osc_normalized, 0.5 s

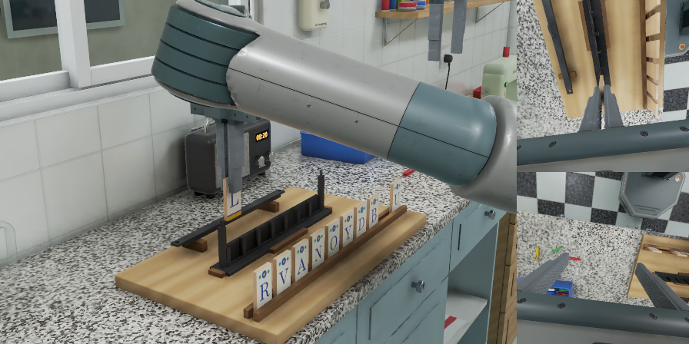R 451 -401 339, 0 0 -100, 0 100 0, 128. L 592 197 176, 0 0 -100, -100 0 0, 6. Base. Camera -55 1019 531, 56 -77 -30, -82 -58 -2

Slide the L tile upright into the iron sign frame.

[0.000, -0.002, 0.000, 0.000, 0.000, 0.000, -1.00, 0.005, 0.002, -0.279, 0.000, 0.000, 0.000, 1.00, 0.000, 0.000, 0.000]
